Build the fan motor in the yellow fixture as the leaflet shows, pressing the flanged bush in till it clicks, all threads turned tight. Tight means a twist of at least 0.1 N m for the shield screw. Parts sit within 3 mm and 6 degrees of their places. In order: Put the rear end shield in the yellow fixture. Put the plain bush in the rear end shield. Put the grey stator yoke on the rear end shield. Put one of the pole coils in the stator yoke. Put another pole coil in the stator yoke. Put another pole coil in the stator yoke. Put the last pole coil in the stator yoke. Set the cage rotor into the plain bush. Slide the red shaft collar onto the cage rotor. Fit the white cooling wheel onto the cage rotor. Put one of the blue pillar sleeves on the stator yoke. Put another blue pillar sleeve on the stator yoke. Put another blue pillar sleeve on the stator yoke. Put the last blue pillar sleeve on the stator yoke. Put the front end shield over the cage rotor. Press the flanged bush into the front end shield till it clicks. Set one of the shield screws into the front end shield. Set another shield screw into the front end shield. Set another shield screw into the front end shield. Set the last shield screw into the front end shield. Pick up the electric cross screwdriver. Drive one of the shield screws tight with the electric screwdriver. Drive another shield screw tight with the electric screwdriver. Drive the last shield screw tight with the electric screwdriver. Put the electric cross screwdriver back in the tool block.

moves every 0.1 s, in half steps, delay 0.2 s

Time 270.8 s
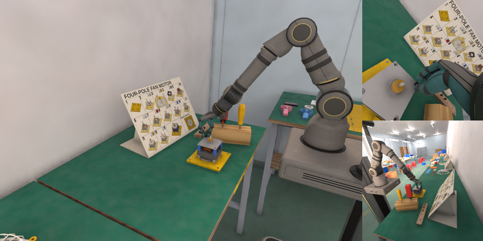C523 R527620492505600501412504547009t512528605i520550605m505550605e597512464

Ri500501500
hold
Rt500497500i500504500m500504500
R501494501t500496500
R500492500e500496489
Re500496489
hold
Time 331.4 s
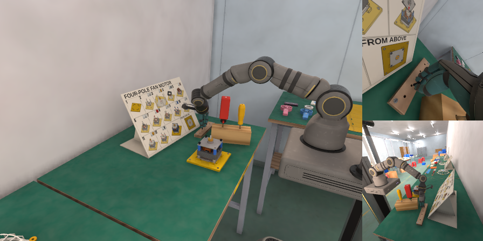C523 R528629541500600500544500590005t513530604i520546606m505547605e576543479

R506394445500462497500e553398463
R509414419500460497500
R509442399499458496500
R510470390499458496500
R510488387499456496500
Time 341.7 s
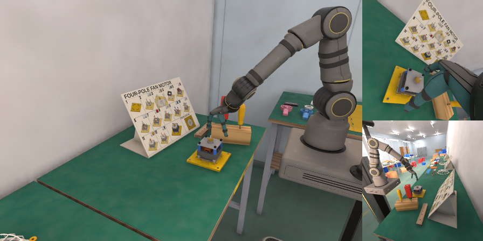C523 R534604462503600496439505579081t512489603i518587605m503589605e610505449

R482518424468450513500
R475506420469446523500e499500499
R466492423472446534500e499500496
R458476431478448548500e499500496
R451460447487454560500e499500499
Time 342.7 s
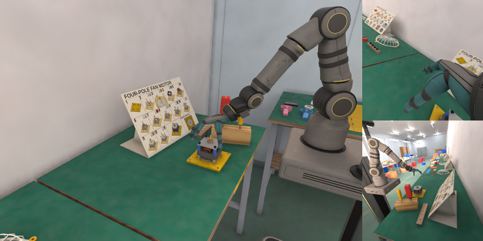C523 R518597436464588468407470522081t512489603i518587605m503589605e610505449

R495388626580546584500
R522398652596564568500
R539422661601576537500
R547454652596576502500
R548478637586574472500e504498510
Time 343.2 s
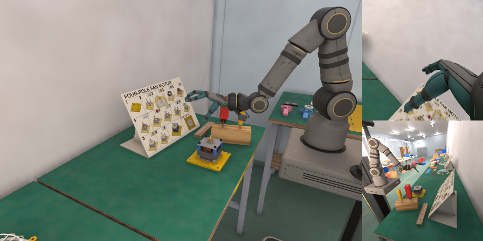C523 R514573461419553525446416505081t512489603i518587605m503589605e609505449

R550492624576570457500e507496510
R554496611567566448500e507498510
R558498598559560443500e509498506
R561498587550556440500e510496504
R560500576542550440500e510498504
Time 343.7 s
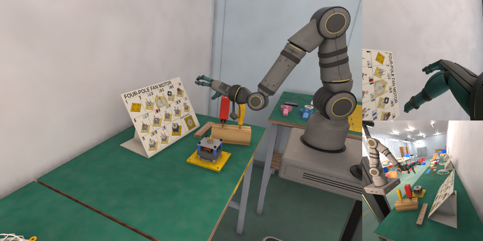C523 R526568491459532586426434489081t512489603i518587605m503589605e611504451

R557500564533544443500
R554500553528540446500
R550500543523534450500
R543500536518528456500
R537502531514524460500
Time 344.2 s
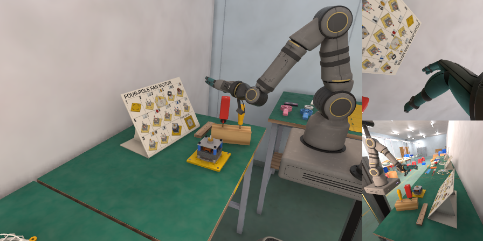C523 R540568507502513599404473505081t512489603i518587605m503589605e613504451

R530500524509518467500
R523500517507514476500
R516500510504510484500
R509500506
hold
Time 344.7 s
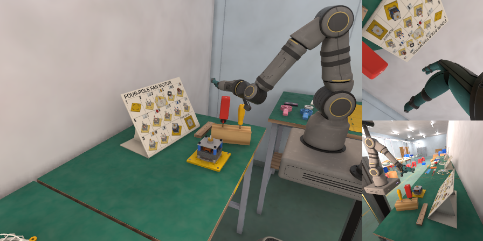C523 R548567512519501598402497519081t512489603i518587605m503589605e614504451

R500500503
R500500503499500499500
hold
hold
R499522501t500505501i500496500m500494500
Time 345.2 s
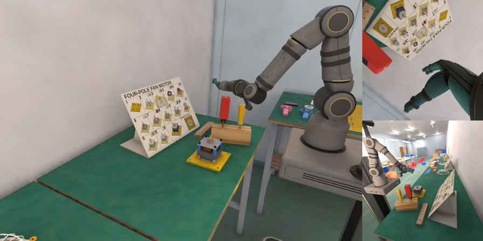C523 R549567512520500598402500520081t512489603i518587605m503589605e614504451

R499546501i500496500
R499578501t500507501i500497500m500494500
R499598501i500501499m500496500e406540522
R500616503m500498500
R500624503
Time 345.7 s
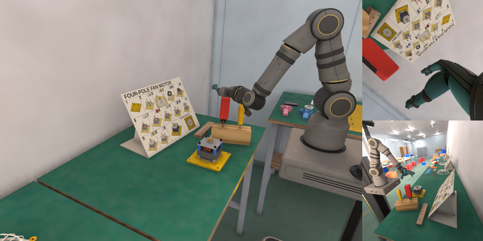C523 R549579512520500598402500520072t513496604i517580607m503583605e603507453

R501618501t500504501i500505499m500498501
R501604501t501500500i500506498m500500501
R501584501t500499500i500503498
R501564501i500500499m500501500
R501538501i500501499
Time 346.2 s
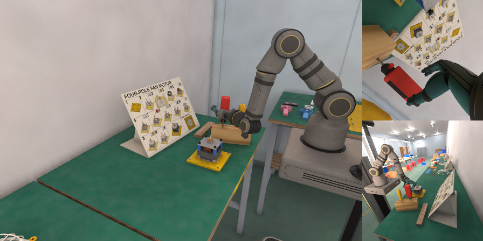C523 R549603512521500598402500521071t513498605i517582606m503582606e582523458

R501518501
hold
Rt500501500i501507498
Rt500504501i500506499
R501498504t500506501i500504499m500499500
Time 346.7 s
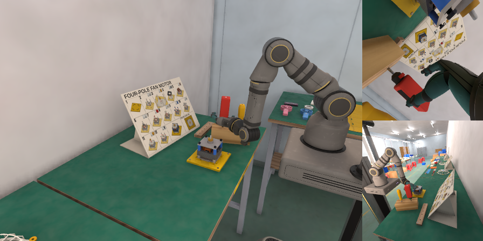C523 R549608512520500598402500520072t513497605i517580607m503582606e578527458

R504498518500496500500t500512501i500497501m500496500
R509498537500492500500t501518500i500490502m500493500
R512500562t501518500i500489502m500493500
R514500578t500489499i500502499m500503500
R514500583i500506498
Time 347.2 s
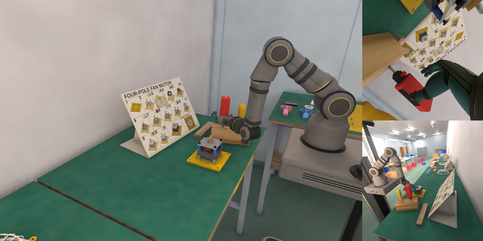C523 R550607517517500598402500517049t514514606i517576608m503576606e579527460

R512500579t500480498
R512500565t500489498
R509500548t500497499
R506498528t500501500
R503500514
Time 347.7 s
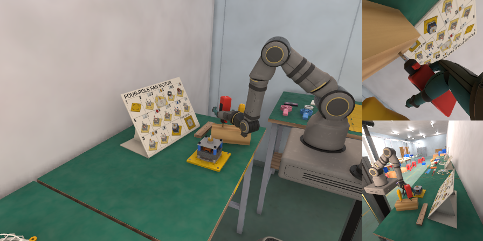C523 R553608533517500599401500517074t513494604i517581606m503581606e580528466

hold
Rt500501500
Rt500501500
Ri500497499m500496499
hold
Ri500496500m500495500
Ri500494500m500495500
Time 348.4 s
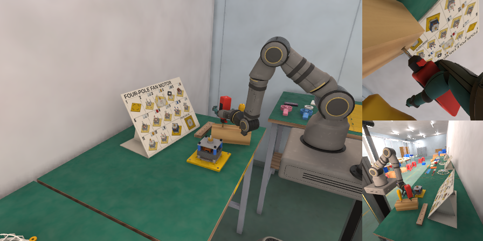C523 R553608534517500599401500517069t513497604i517579605m503578605e580528467

Ri500494500m500495500
Ri500495500m500495500
Ri500495500m500495500
Ri500494500m500495500
Rm500495500
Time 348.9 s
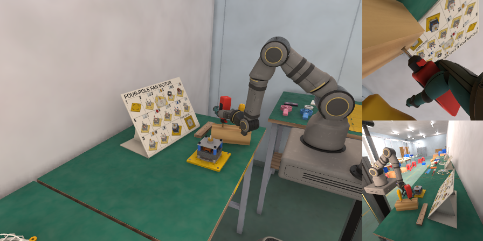C523 R553608534517500599401500517062t513497604i517571605m503571605e580528467

Ri500495500m500495500
Ri500495500m500495500
Ri500495500m500495500
Ri500495500m500495500
Ri500495500m500495500
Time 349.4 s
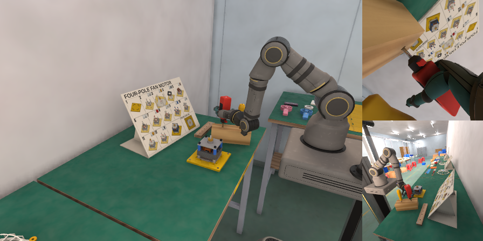C523 R553608534517500599401500517054t513497604i517563605m503564605e580528467

Ri501500500m500495500
Rm500495500
Ri500502500m500495500
Rm500495500
Rm500495500
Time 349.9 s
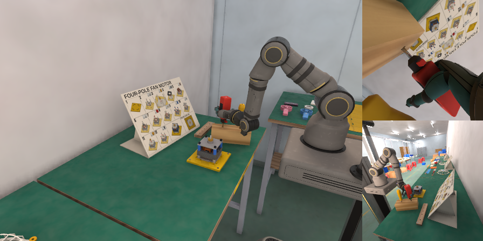C523 R553608534517500599401500517050t513497604i518562605m504556605e580528467

Rm500495500
Rm500495500
Rm500495500
Rm500495500
Rt500502500m500499500
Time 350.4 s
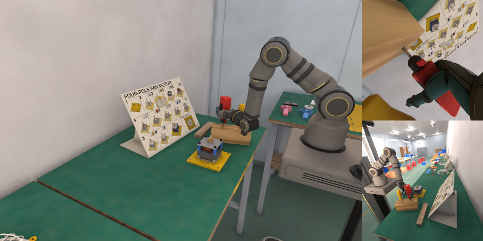C523 R553608534517500599401500517046t513497604i517562605m504549605e580528467

Rt500516501i500491498m500497498
Rt501531499i500483496m500493496
Rt502540494i499477492m501489493
Rt502530495i499483494m501489494
Rt502527491i499477492m501482493
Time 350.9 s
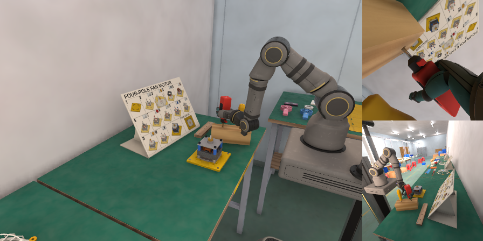C523 R553608534517500599401500517019t513517604i517553603m504544603e580528467

Ri500479494m500483495
Rt501520494i499480494
Rt500517496i499482494m501484493
hold
hold
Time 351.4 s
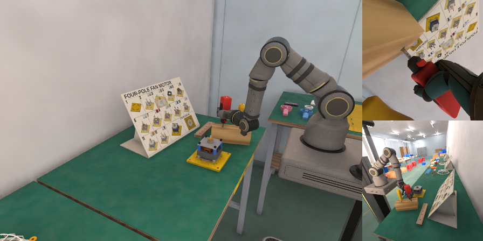C523 R553608534517500599401500517008t514524601i517549603m504540604e580528467

hold
hold
R501474501
R503448503
R503412506t500519496i502482493m502485491
R501392501
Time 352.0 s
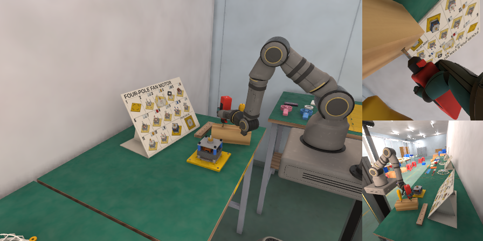C523 R553606535517500599401501517008t514523601i515548603m503539604e582526466

R494388477501498501500
R485402446501494501500
R475428411503492500500
R467454387503490500500
R463474375503488500500
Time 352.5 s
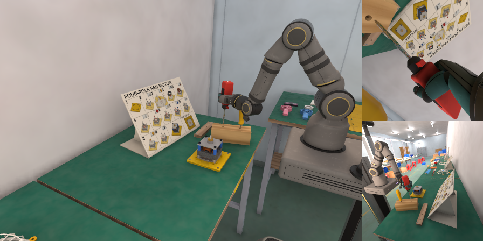C523 R552585529515499599401500515008t514522601i517548603m504538603e598510458

R460482369503488500500
R462486368504488499500
R462486368504488499500t499519496i499484493
R462488368504488499500
R462492373503488500500
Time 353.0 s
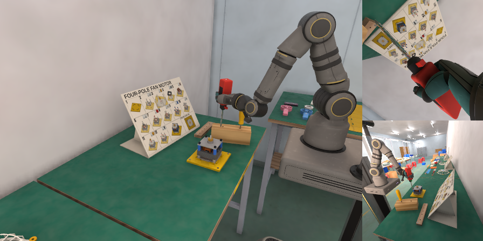C523 R543579502506497600400500506008t514522601i517547603m504538603e602508449

R467504387503490500500i496487495
R473516407
R482530441500496500500
R490534470500498500500
R497526492
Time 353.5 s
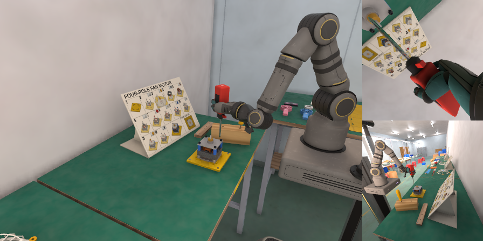C523 R536580477499494600400501499008t512521601i522546602m504538603e597511442

R500514500t502521496
hold
Rt503521496i495486494
hold
hold
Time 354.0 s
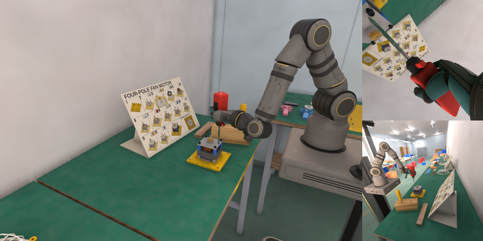C523 R535584474498494600400500498008t512521601i522546602m504538603e593513441

hold
R497498506496500501500
R494500509
R492500511494500503500
R492502511494500503500
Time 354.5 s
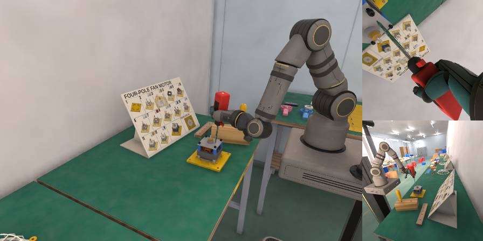C523 R534584475498495600400500498008t514522601i515546602m503537602e593513441

R493504510t500520496
R497508506
R500506503497500500500
hold
Rt499520496
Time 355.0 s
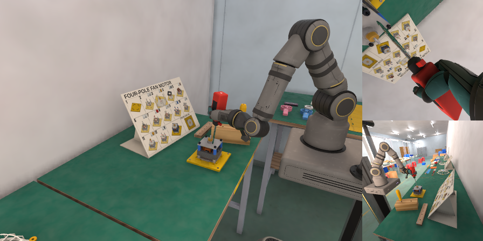C523 R533585476498497600400498498008t514522601i515546602m504537602e592514442

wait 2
R501500501
R504500501
R507500498t499519496i502484493
R510500498
R510500498
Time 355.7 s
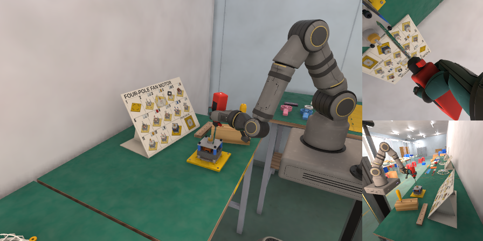C523 R533586476498498600400498498008t513522601i515546602m503537602e592513442

R508500500e499500507
R507500501e499500507
R504500501
Rt499519497i500486494m502486492
R501498501
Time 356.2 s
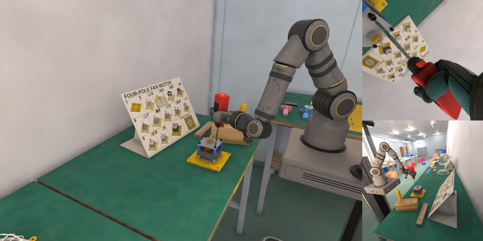C523 R535586476498498600400498498007t513522600i517546601m504537602e592513442

Rm501487493
Rm501489493
hold
Rt500521496i499487495m501486491
hold
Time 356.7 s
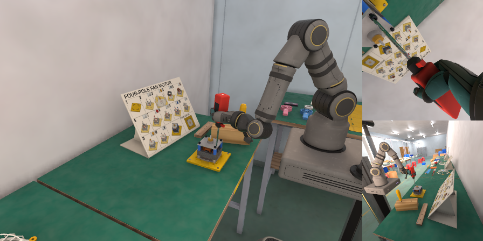C523 R535586475498498600400498498009t512521601i518546601m504538602e592513442

hold
R497498503t501521496i501485494m501487493
hold
R496498504
hold
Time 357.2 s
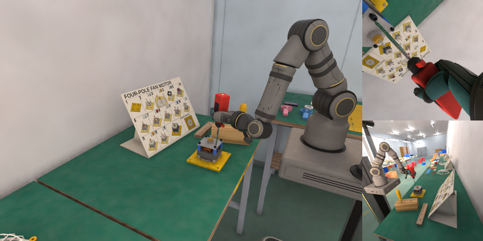C523 R535586476498498600400498498008t511521601i514546602m504537602e592513442

R496498504
hold
hold
hold
hold
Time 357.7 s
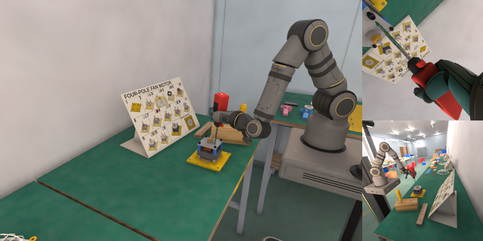C523 R534586476498498600400498498008t511521601i514546602m504537602e592513443

hold
R501500501
hold
R501502501
hold
R500500500
R500500500
hold
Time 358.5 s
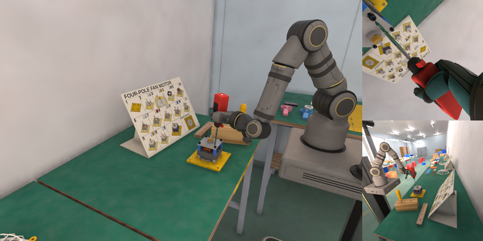C523 R534587476498498600400498498008t511521601i515546602m504537602e592514442

R501500501
Ri502484493
hold
hold
R501500501
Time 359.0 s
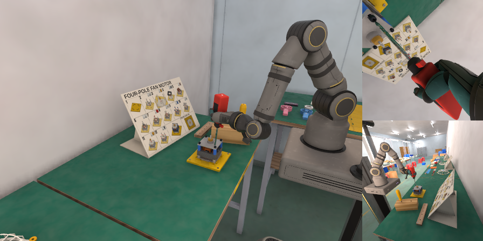C523 R534587476498498600400498498008t511521601i516546602m504537602e592514442

Ri500486494m501488493
R501502501
R501502501
R501502501
R501502501
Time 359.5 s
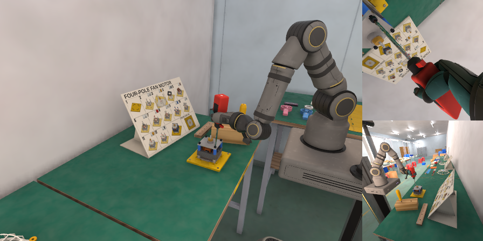C523 R535587475498498600400498498008t511521601i516546601m504537602e591514442

R500504503
hold
R500504503
hold
R500504503
hold
R500504503t503521496i501485494
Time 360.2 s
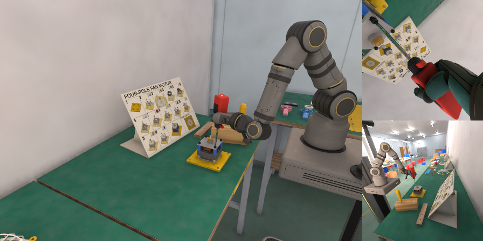C523 R535587475498498600400498498008t511521601i515546601m504537602e591514442

hold
hold
Ri499487495m501487493
R501506501
hold
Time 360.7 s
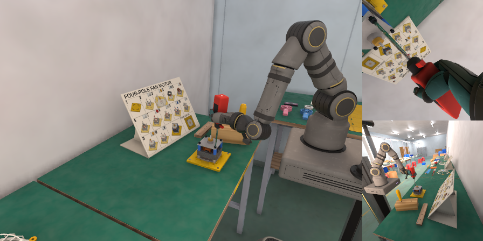C523 R535587476498498600400497498008t512521601i518546602m504537602e591514442

Ri500485494
R500506503
hold
Ri501484493
hold
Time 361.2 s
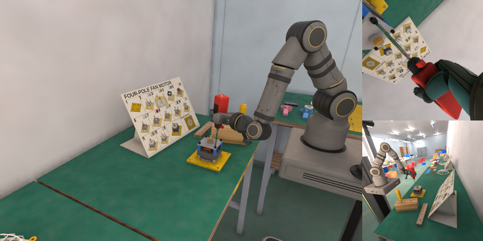C523 R535588475498498600400498498008t512521601i515546602m504538602e591514442

hold
Ri499487495
hold
hold
hold
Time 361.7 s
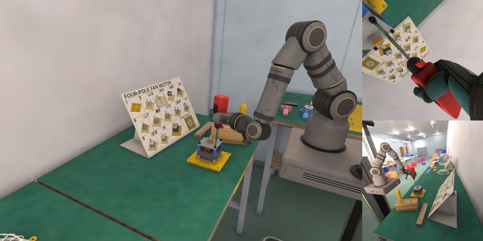C523 R535588476498498600400497498008t513521601i518546602m504538602e591514442

R500506503i499485494m501486492
hold
Ri498487495
Ri496490497
R503508500i497489496m501487492
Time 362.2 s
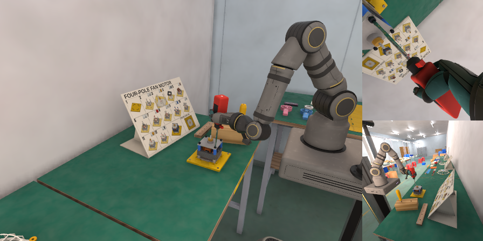C523 R534588476498498600400497498009t513521601i521546602m504537602e591515442

Ri500484493m501488493
hold
Rt503520496m501487493
Ri502483493
hold
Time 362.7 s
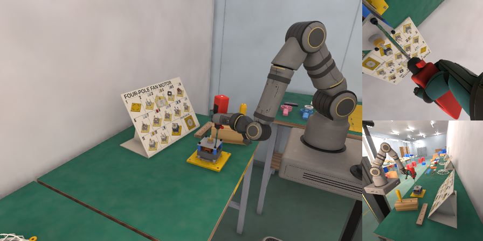C523 R535588475498498600400498498008t512521601i514546602m504537602e591515442

hold
Rt501520497i500485494m501487492
R500506503
Ri499487495
Rt501522496i496490497
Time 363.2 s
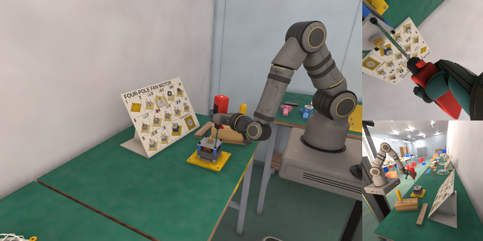C523 R534588475498498600400497498008t514521601i520546602m504537602e591515442

hold
Ri496488495
Ri497484493m501488493
hold
R500504503i499483493m501487493
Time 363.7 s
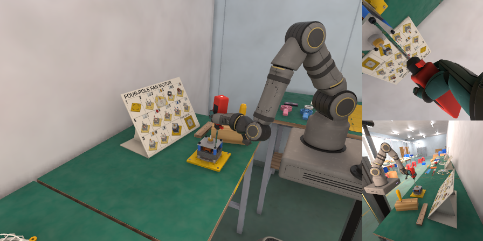C523 R535588475498499600400498498009t513521601i518548603m504538602e590515442

hold
Ri499485494
Ri498487495
hold
hold
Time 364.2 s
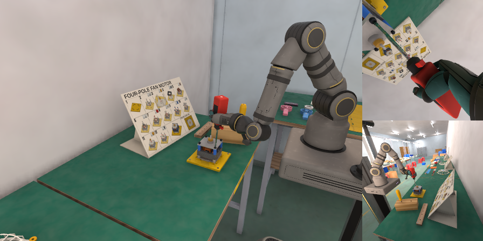C523 R534588475498498600400497498009t514521601i521547602m504538602e590515442

Rm501489494
R504508507
Rt502521496m501487493
Rm502486492
hold
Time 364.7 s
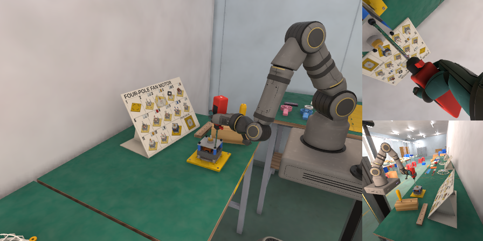C523 R534588475497498600400497497010t513521601i520548603m504539603e590515442

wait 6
Rt503521496i497485494
hold
R501508504
R503510503
hold
hold
hold
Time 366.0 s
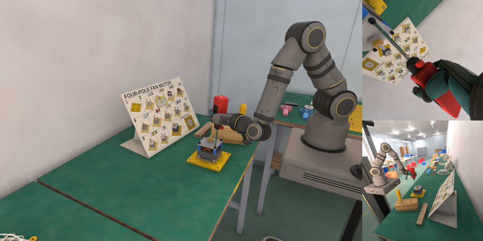C523 R534588475497499600400496497009t514521601i522547602m504538602e590515442

hold
hold
hold
hold
R501512504
hold
Rt501524494m501490496
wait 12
R503506500
R503500500
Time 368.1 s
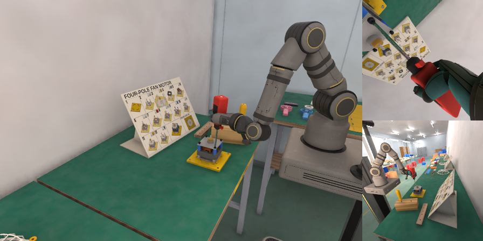C523 R534588476497499600400496497008t514523600i522547602m504540604e590515442

R501498501
hold
R501500501501498496500
R501500501501494496500
R501500501500490497500
R501500501499488496500
